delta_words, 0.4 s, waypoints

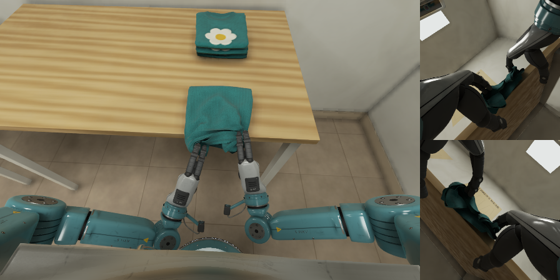R 94 491 272, -3 18 98, -17 -97 17, 72, tips 15 4 125, 21 91 125, 5 91 126. L -32 497 234, 24 18 95, -21 97 -13, 72, tips 15 -4 125, 21 -90 126, 4 -91 125. Base. Camera 1266, 0 86 51, 100 0 0

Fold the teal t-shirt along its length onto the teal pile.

R right 1 down 1 tipaway 0 close 3t500501500i499495500m500499500 L left 3 up 14 away 17 tipaway 0 close 1t500499500i500500500m500500500
